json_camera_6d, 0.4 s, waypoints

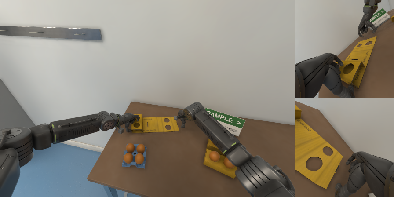R 195 143 747, 0 81 59, -2 -59 81, 38, tips 13 5 96, 13 74 97, 5 37 63, -8 33 55, -18 33 51. L -77 156 722, 31 68 66, -55 70 -46, 39, tips 13 -5 96, 13 -75 97, 5 -37 62, -8 -34 55, -18 -33 50. Base. Camera 570, 0 -82 -58
{"right": {"position": [0.195, 0.143, 0.747], "rotation": [-1.000, 0.016, -0.017, -0.023, -0.588, 0.809], "gripper": 0.038, "thumb": [0.013, 0.005, 0.096], "index": [0.013, 0.074, 0.097], "middle": [0.005, 0.037, 0.063], "ring": [-0.008, 0.033, 0.055], "little": [-0.018, 0.033, 0.051]}, "left": {"position": [-0.077, 0.156, 0.722], "rotation": [0.775, 0.217, -0.593, -0.549, 0.697, -0.462], "gripper": 0.039, "thumb": [0.013, -0.005, 0.096], "index": [0.013, -0.075, 0.097], "middle": [0.005, -0.037, 0.062], "ring": [-0.008, -0.034, 0.055], "little": [-0.018, -0.033, 0.050]}, "base": [0.000, 0.000, 0.000]}

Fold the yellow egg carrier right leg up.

{"right": {"position": [0.192, 0.152, 0.759], "rotation": [-1.000, 0.002, -0.010, -0.009, -0.609, 0.793], "gripper": 0.038, "thumb": [0.013, 0.004, 0.097], "index": [0.013, 0.074, 0.097], "middle": [0.005, 0.037, 0.063], "ring": [-0.008, 0.033, 0.055], "little": [-0.018, 0.033, 0.051]}, "left": {"position": [-0.077, 0.168, 0.730], "rotation": [0.781, 0.208, -0.589, -0.552, 0.671, -0.496], "gripper": 0.038, "thumb": [0.013, -0.005, 0.096], "index": [0.011, -0.073, 0.100], "middle": [0.005, -0.037, 0.062], "ring": [-0.008, -0.033, 0.055], "little": [-0.018, -0.033, 0.050]}, "base": [0.000, 0.000, 0.000]}
